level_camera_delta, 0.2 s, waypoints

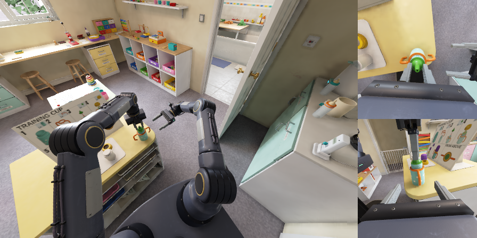R -154 658 532, -79 21 -57, -58 0 81, 90. L -251 604 465, 0 100 0, 86 0 51, 28. Base. Camera 730, 0 75 66, 100 0 0

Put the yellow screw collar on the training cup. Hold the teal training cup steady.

R500500500 L500499500500500500500 B500500500
